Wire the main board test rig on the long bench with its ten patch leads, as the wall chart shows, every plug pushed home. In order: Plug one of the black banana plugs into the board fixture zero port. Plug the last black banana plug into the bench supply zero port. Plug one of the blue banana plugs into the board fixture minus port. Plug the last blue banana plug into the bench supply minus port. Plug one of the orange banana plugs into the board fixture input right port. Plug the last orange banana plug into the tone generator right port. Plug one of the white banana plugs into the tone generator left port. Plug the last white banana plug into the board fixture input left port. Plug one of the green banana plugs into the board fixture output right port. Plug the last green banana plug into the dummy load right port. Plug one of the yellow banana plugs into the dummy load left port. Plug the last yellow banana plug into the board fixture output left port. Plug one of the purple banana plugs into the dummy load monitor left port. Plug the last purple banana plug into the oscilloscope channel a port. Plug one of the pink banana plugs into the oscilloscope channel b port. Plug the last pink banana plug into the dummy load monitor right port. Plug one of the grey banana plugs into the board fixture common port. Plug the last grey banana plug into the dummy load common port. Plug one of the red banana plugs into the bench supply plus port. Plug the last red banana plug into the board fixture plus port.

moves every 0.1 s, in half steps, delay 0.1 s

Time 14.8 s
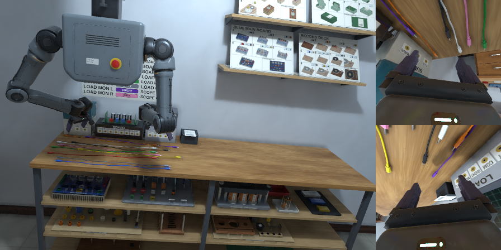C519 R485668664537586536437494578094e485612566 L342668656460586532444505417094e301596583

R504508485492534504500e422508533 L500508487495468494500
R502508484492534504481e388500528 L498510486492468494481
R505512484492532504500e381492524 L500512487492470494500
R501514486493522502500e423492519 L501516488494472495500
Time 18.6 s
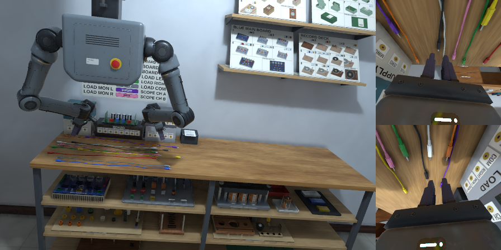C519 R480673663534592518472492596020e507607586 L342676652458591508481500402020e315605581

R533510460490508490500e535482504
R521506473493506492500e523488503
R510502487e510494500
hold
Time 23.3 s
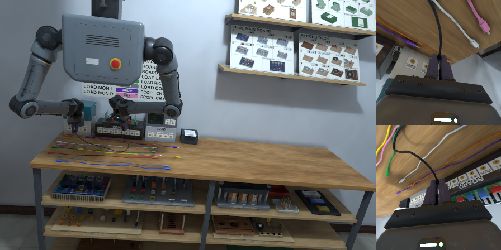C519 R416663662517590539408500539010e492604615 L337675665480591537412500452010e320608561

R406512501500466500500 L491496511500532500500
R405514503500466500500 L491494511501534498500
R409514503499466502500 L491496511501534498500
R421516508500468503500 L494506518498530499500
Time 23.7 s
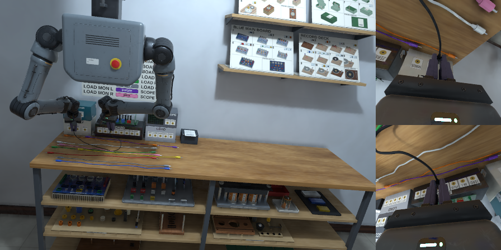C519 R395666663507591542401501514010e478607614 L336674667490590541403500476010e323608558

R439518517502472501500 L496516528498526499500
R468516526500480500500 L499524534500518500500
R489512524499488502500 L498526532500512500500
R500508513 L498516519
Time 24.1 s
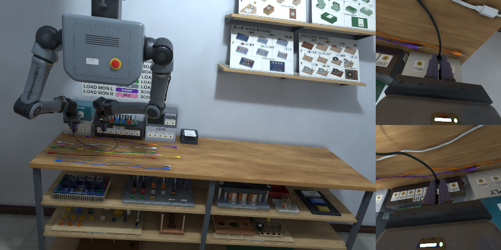C519 R384669667498591542400500496010e468608612 L335678673497591542400500493010e324609562

hold
hold
hold
R500500500 L501500508502500501500
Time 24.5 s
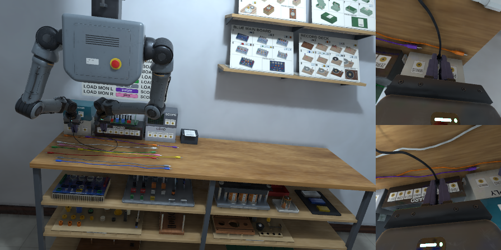C519 R384670668497591542400500494010e468608612 L335680675498591542400501494010e324609565

L499498517
L498496519
L499498517
L499500514
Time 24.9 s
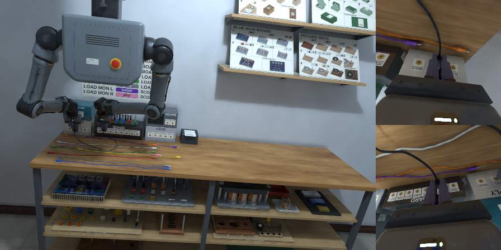C519 R384670668498591542400500495010e468608612 L334679678498590542400500494010e324610568

L499498514
L499498512
hold
hold
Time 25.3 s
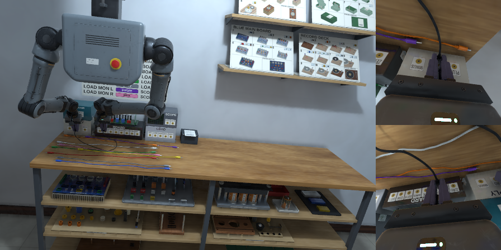C519 R384670668498591542400500495010e468608612 L334679679498591542400500494010e324610570

hold
L499496514
L499494524504500501500
L497492533
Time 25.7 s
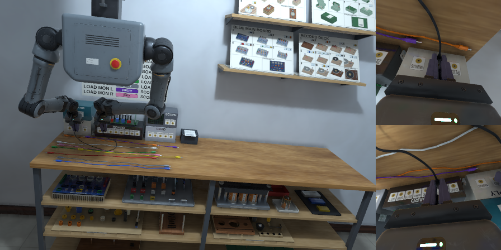C519 R384670667497591542400500495010e468608612 L334679680498591542400500494010e325610571

L496490538507500500500
L498492526
L499494512506498499500
L500498503
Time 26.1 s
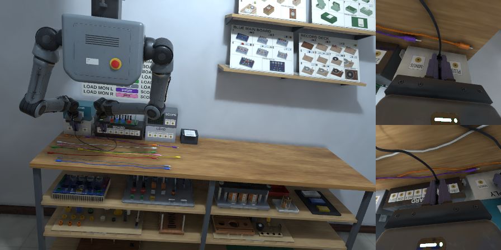C519 R384670667498591542400500495010e468608612 L334680681497591542400499494010e325610573

L501500496503500500500e490496490
L501500496
L501500496
hold
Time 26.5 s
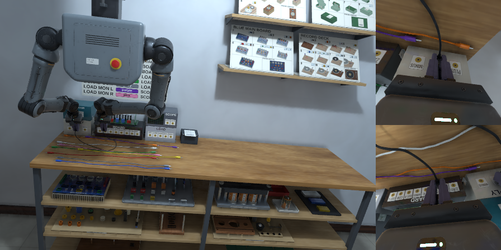C519 R384670668498591542400500495010e468608612 L334680681497590543400500494010e324609571

hold
L501500496500500500510
hold
hold
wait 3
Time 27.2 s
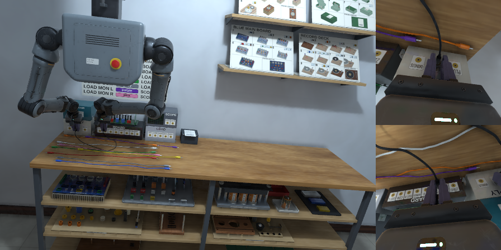C519 R384670668498591542400500495010e468608612 L334680681497590543400500494020e323609571

L500492493
L500480480
R496502499 L496468462
R489504501 L489458446
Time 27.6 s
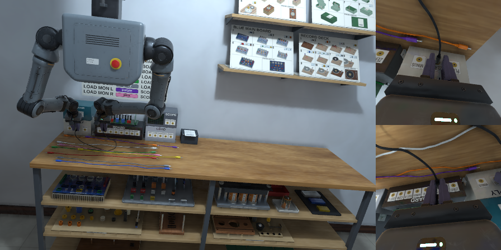C519 R384670668497591542400500495010e468608612 L335677679497590543400500494020e323609568

R474508505 L474458435
R457514507 L454466432
R451520515 L445476440
R456528527 L452482451
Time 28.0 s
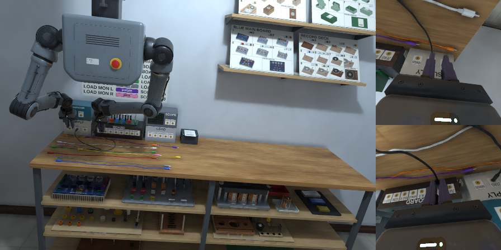C519 R379672669498591542400500495010e462607612 L329669665497590543400500494020e322607554

R472534534 L470488470
R488530531 L487496487
R497520523
R501510511
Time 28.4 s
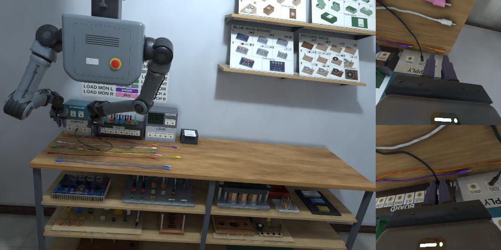C519 R372679675498591542400500495010e451604613 L321666658497590543400500494020e321605548

hold
hold
hold
R498498509501498498500
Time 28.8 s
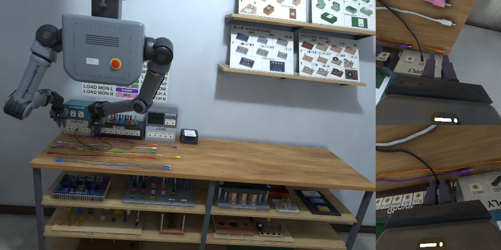C519 R372680677497591542400500495010e450603614 L322666658497590543400500494020e321606548

R497496518e495492516
R497496518e497490518
R499498517e497492513
R499500514e495494509 L501500498
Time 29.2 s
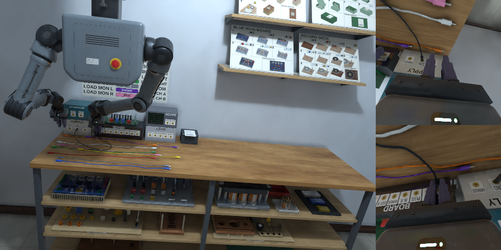C519 R372679680498591542400501494010e449602616 L322666658497590543400500494020e321606548

R498498516
hold
hold
R500498507
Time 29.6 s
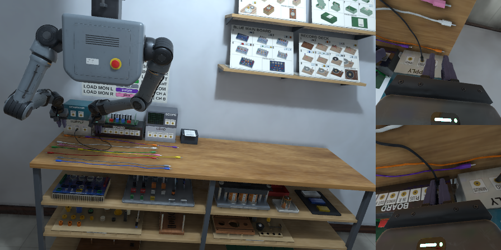C519 R371679681498591542400501494010e448601618 L322666658497590543400500494020e321606548

hold
R498498509
R499496517
R498494526504500501500
R498492536506500502500
R497490540509500502500 L500498507500500500500
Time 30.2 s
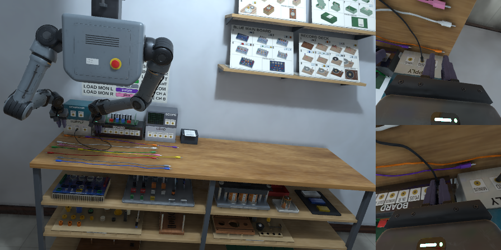C519 R371679682498591541400501494010e447600618 L322666657497590543400500494020e321606548

R499492524506502502500
R499496514504502501500
R499498504
R500500497502500501500
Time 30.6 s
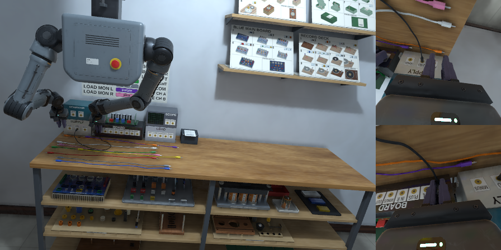C519 R371679683498591542400501494010e447600618 L322666657497590543400500494020e322606548

hold
R500500497
hold
hold
R500500497500500500510
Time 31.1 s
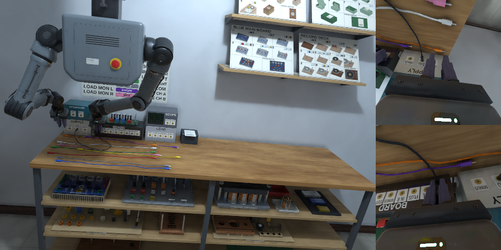C519 R371679683498590543400500494010e448601618 L322666658497590543400500494020e321606548

hold
hold
hold
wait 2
R500492493 L500500500500496500500
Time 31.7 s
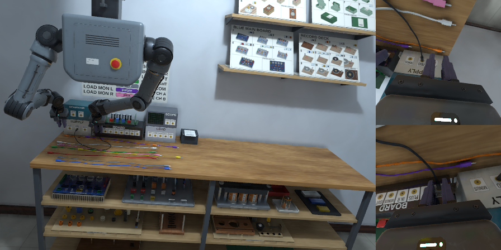C519 R371679683498590543400500494020e448601618 L322666658497590543400500494020e321606548

R501478478500502500500 L498500499500490500500
R512468461500508500500 L500500493500484500500
R530464445500518500500 L504500485500478500500
R552472436500528500500 L509500475500472500500
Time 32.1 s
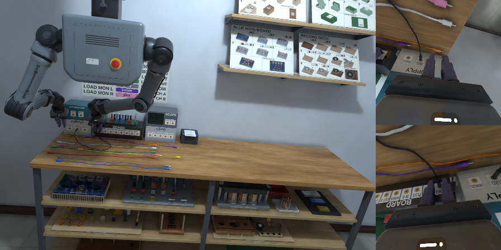C519 R372675678499590543400500497020e452603616 L321666657494590542401500487020e322606547

R573486440500532500500 L513502460500470500500
R585496445498532499500 L517504452500470500500
R590498445498532499500 L516504449500470500500
R590498445501532498500 L517502452500472500500
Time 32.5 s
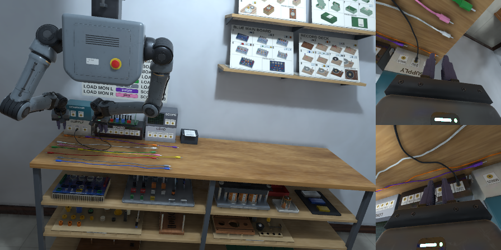C519 R387671665508591542402500518020e466607614 L324667649486591540406500466020e322603539

R590498445501532498500 L517502452500472500500
R591498447500532500500 L518504451502470501500
R591498447500532500500 L516504449500470500500
R591498444500532497500 L516504449500470500500
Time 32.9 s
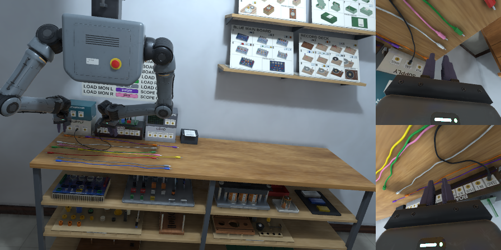C519 R406670652517591539409499541020e482606615 L328667638477590536416500446020e313597535

R590500445500532497500 L518504451500470500500
R590500445500532500500 L515504451499470502500
R590500445500532500500e564480502 L516504449499470502500
R578500454500528497500 L513504457500474500500
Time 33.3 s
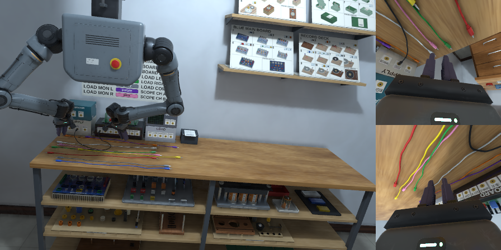C519 R426670640525591534421499561020e496602618 L332668627470591530430500428020e301593544

R554500466500520497500 L506504469500482500500
R537500475500514500500 L506502479499488502500e491506564
R533502480500512500500 L520502487500490497500e478494594
R535500481500512500500 L519502489500490497500e465474612
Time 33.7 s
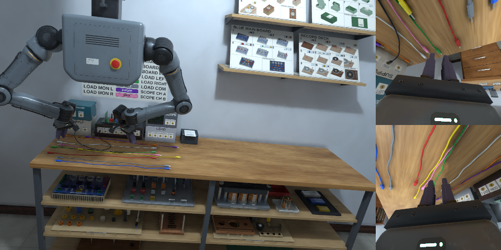C519 R439670631531591529432500573020e505599618 L334668619466591525441500419020e297593558

R538500476500514500500 L500502477499486502500e464464619
R544500468500516500500 L498500470499482502500
R554500466498518499500 L504502468499480502500
R560500461498522499500 L512502464499480502500
